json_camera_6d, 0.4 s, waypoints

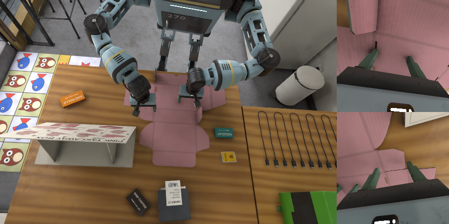R -110 -13 940, 2 42 91, -100 -1 3, 75. L 102 -56 997, -8 41 91, -100 -8 -5, 80. Base. Camera 889, 8 -41 -91
{"right": {"position": [-0.110, -0.013, 0.940], "rotation": [-0.016, 0.907, -0.421, -1.000, -0.005, 0.027], "gripper": 0.075}, "left": {"position": [0.102, -0.056, 0.997], "rotation": [-0.048, 0.907, -0.418, -0.996, -0.076, -0.049], "gripper": 0.080}, "base": [0.000, 0.000, 0.000]}

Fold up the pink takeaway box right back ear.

{"right": {"position": [-0.118, 0.003, 0.955], "rotation": [-0.032, 0.907, -0.420, -0.999, -0.041, -0.011], "gripper": 0.075}, "left": {"position": [0.101, -0.052, 1.007], "rotation": [-0.047, 0.909, -0.415, -0.996, -0.073, -0.047], "gripper": 0.080}, "base": [0.000, 0.000, 0.000]}
